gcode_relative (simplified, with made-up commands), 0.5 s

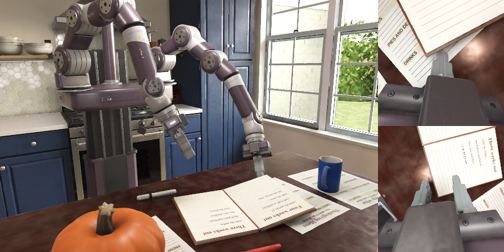R 495 8 152, 35 32 -88, 88 -44 19, 40. L 566 271 24, 48 -34 -81, -82 -50 -28, 0. Camera 1151 -475 421, -78 58 -22, 60 80 -2

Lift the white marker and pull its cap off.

T1 G91 G1 X-59.4 Y-81.4 Z-37.4 A-8.2 B9.4 C3.6 S40.0
T2 G91 G1 X-16.6 Y19.4 Z1.6 A3.2 B0.4 C-2.3 S0.4
